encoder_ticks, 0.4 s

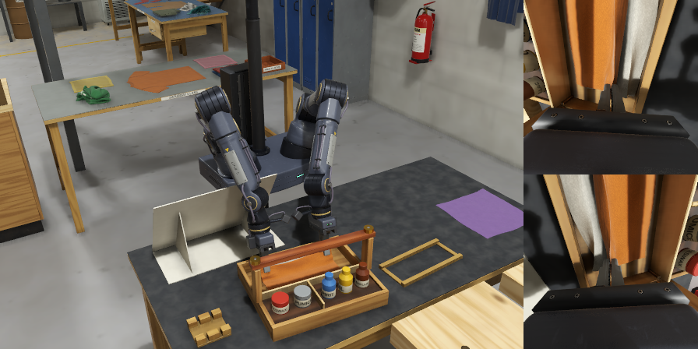R joints 12 44 -4 105 -61 16 -40, 511 -302 50, 29 -5 -95, 94 -17 30, 3. L joints -32 71 -2 77 -42 33 -36, 547 -96 50, 29 -5 -95, -94 17 -30, 2. Torso joints 591. Base. Camera 1596 -916 1060, -76 43 -48, 51 86 -4
2186,2550,2006,3239,1353,2235,1590,3,1689,2853,2029,2921,1572,2422,1634,2,591,0,0,2048

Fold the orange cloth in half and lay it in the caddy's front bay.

2181,2550,2001,3241,1350,2233,1595,22,1689,2853,2030,2921,1572,2422,1633,22,591,0,0,2048
